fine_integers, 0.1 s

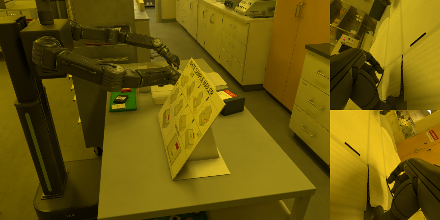R 701 -108 11, 42 5 -91, 42 88 24, 28, tips 12 10 92, 13 65 91, 5 37 62, -8 34 56, -17 33 50. L 705 212 12, 41 -6 -91, -39 89 -24, 28, tips 11 -10 92, 13 -65 91, 5 -37 62, -8 -34 55, -18 -32 50. Base. Camera 404 -1365 621, 12 86 -49, 99 -15 -2
70080,-10772,1140,6581,26477,2096,2843,1190,1004,9183,1333,6541,9123,508,3673,6224,-831,3370,5571,-1747,3295,4990,70488,21196,1231,-6215,26608,-2197,2782,1133,-1034,9189,1341,-6490,9120,504,-3662,6236,-848,-3372,5547,-1828,-3220,5036,0,0,0

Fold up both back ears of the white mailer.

69976,-9442,3646,6595,26464,2182,1392,1690,1504,8983,1333,6553,9127,486,3673,6280,-839,3398,5619,-1719,3296,4993,70259,19920,3731,-6231,26585,-2295,1345,1526,-1375,9085,1316,-6558,9053,505,-3682,6292,-854,-3405,5597,-1809,-3218,5042,11,5,0
